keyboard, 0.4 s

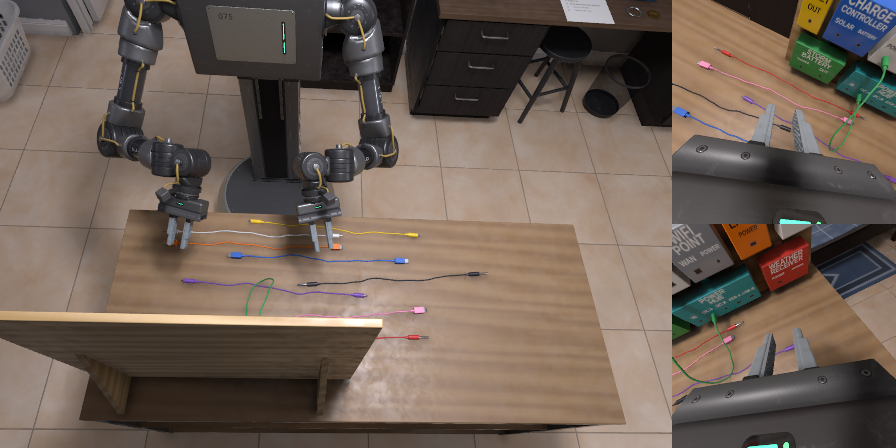R -335 1076 488, -20 64 -74, -96 1 27, 26. L 39 1073 489, 19 63 -75, -97 -1 -26, 26. Base. Camera 1261, 6 89 46, 100 -7 0

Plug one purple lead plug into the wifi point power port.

R> a1 f48 s28 i6 e20 l3 z4 L> d41 f45 s30 i5 q21 j3 z2
